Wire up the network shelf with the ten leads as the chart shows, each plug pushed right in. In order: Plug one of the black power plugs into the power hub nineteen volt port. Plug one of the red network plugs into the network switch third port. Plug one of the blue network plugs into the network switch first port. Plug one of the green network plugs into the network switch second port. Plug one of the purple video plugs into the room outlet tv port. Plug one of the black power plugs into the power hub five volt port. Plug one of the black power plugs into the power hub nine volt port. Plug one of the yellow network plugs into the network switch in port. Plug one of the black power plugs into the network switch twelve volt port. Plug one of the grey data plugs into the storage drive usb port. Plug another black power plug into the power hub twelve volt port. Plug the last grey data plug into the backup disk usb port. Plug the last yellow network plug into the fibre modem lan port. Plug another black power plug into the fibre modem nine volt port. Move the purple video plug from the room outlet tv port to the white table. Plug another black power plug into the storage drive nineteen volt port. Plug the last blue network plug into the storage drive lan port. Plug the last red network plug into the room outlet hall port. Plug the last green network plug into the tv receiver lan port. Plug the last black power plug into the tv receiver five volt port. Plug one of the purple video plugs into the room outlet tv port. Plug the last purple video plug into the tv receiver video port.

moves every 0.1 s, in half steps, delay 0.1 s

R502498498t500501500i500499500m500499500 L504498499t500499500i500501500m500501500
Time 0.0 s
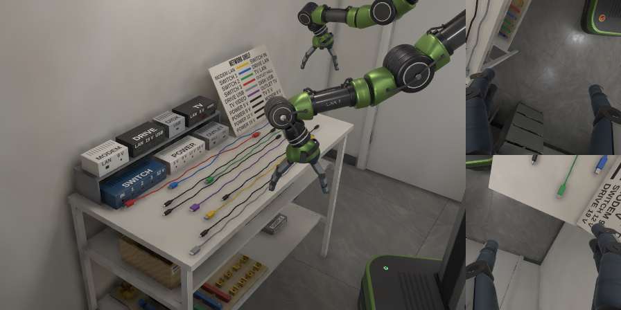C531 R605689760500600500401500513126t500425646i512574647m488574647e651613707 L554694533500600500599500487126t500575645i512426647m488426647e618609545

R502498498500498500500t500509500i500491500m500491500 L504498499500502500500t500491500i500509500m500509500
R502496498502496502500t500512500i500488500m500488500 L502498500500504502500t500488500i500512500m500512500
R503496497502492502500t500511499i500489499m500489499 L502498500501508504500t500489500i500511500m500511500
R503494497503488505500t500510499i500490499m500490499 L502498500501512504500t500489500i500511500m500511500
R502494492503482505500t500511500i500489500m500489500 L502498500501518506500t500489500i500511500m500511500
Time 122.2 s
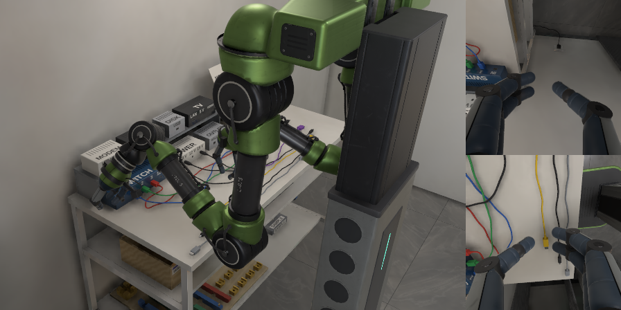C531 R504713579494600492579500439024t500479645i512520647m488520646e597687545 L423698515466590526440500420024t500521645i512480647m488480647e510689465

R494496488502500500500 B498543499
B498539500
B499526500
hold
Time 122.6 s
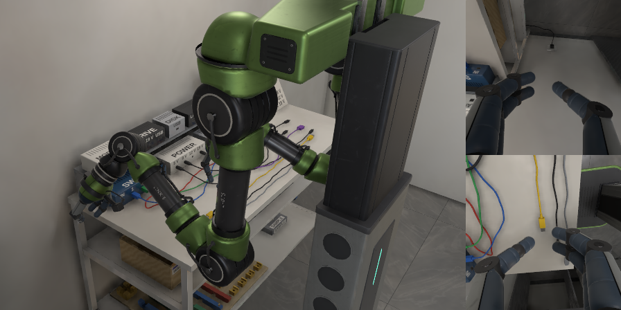C531 R494713564495600493579500439024t500479645i512520647m488520646e590687534 L413698501466590526440501420024t500521645i512480647m488480647e502689453

hold
hold
hold
hold
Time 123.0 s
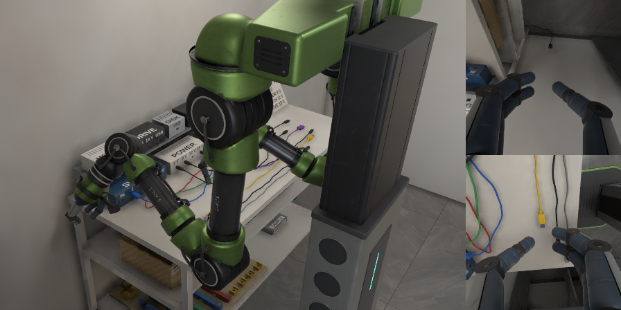C531 R495713565494600492579500439024t500479645i512520647m488520646e589686532 L413697502466590526439500420024t500521645i512480647m488480647e501689452

hold
hold
hold
hold
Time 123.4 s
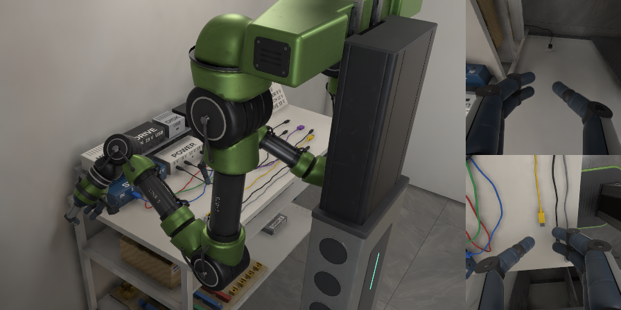C531 R494713563494600493579500439024t500479645i512520647m488520646e588686532 L412698500466590526440501420024t500521645i512480647m488480647e501689452

hold
hold
hold
R500510498
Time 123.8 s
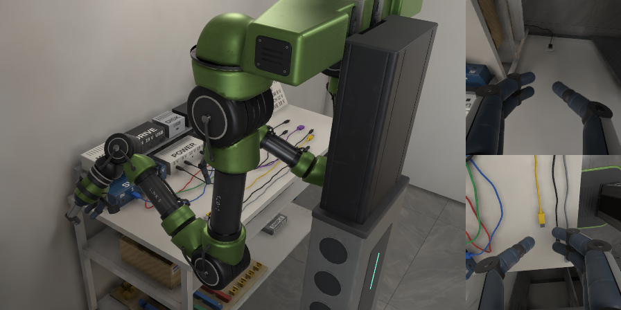C531 R494713564494600493579500439024t500479645i512520647m488520646e589686532 L413698500466590526440500420024t500521645i512480647m488480647e501689452

R498528502
R495560503
R493586505502500498500
R495592505
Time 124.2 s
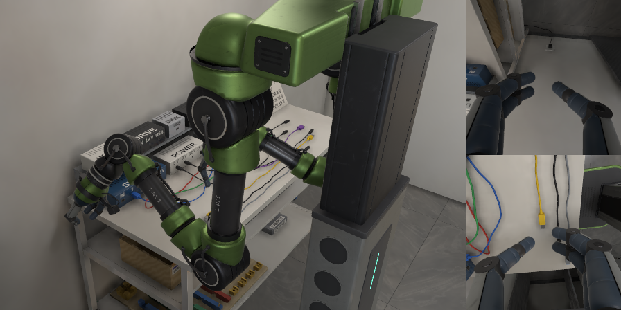C531 R493719564494600493579500439024t500479645i512520647m488520646e590686532 L412698500466590526440500420024t500521645i512480647m488480647e501689452

R498580502
R500558500
R502538498
R502520498
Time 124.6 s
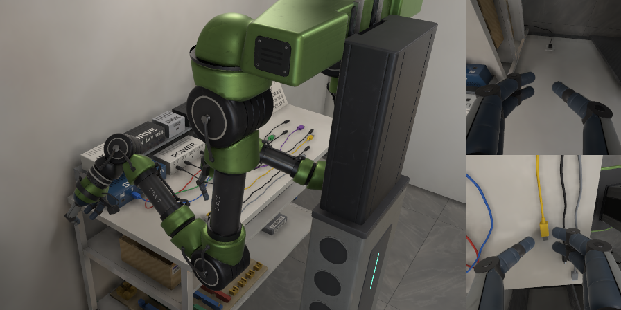C531 R492731565495600494579500439024t500479645i512520647m488520646e591686531 L412698500466590526440500420024t500521645i512480647m488480647e501689452

R502510500
hold
hold
hold
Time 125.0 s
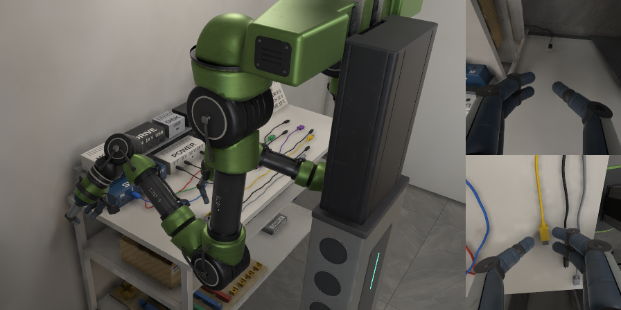C531 R493733565495600494579500439024t500479645i512520647m488520646e591686531 L412698500466590526440500420024t500521645i512480647m488480647e501689452

hold
R501512496500498500500
R499528496500496500500
R499540496
R498542498
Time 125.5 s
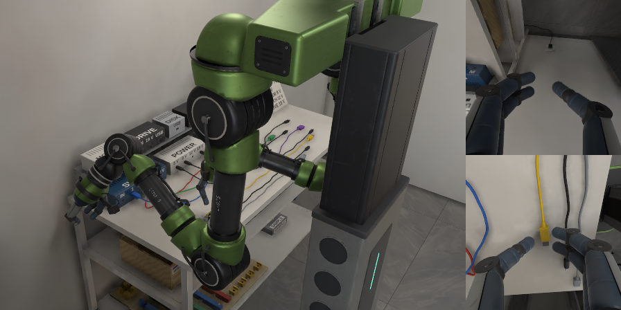C531 R492735564495600494580500440024t500479645i512520647m488520646e591686531 L413698500466590526440500420024t500521645i512480647m488480647e501689452

R500538498
R502530498t500503500i500495500m500497500
R502520498t500504500m500496500
R502510498t500504500i500495500m500496500
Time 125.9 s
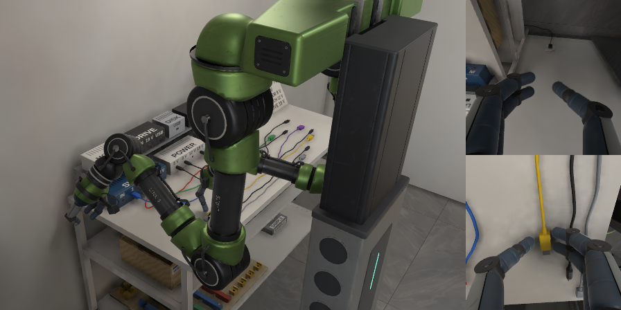C531 R492741564495600494580500440023t500480645i512519647m488519646e591686531 L412698500466590526440500420024t500521645i512480647m488480647e501689452

Rt500504500i500495500m500496500
Rt500504500i500495500m500496500
Rt500504500i500495500m500496500
Rt500499500i500495500m500501500
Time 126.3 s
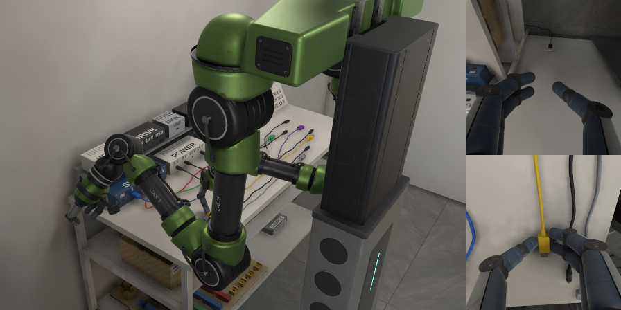C531 R492741564496600494580500440014t500485645i512515646m488515647e591686531 L413698500466590526440500420024t500521645i512480647m488480647e501689452

Rt500504499i500497499m500497499
Rt500511495i500492497m500491496
Rt500518492i500487495m500486495
R500502500t500518491i500486495m500485494
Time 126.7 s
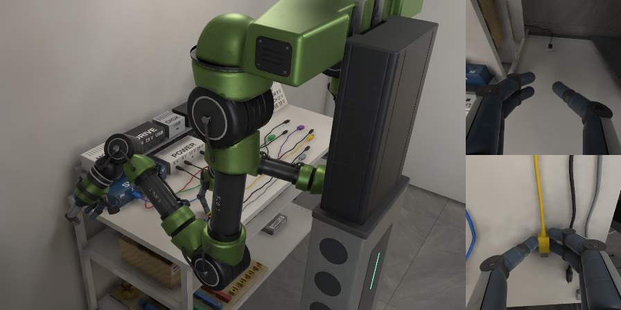C531 R492741564496600494580500440012t500486645i512514646m488514646e591686531 L413698500466590526440500420024t500521645i512480647m488480647e501689452

R500488500
R498472500500506502500t500515493
R482448500500520502500t500512495i500489496m500487495
R459434499498536500500t500509497i500491497m500489496
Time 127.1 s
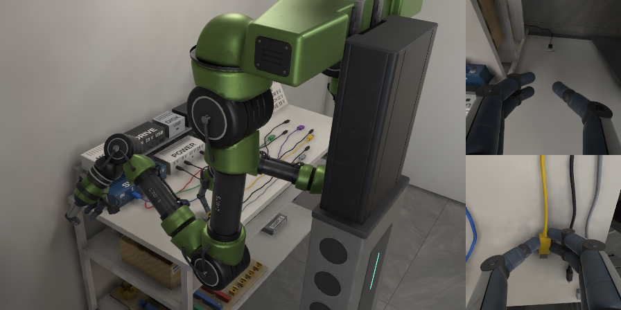C531 R492740564495600494580500440009t500488644i512513646m488514646e591686531 L412698500466590526440500420024t500521645i512480647m488480647e501689452

R429446498498556500500
R402468498496572499500t500510496
R385486498496582499500
R377496499496586499500t500511495
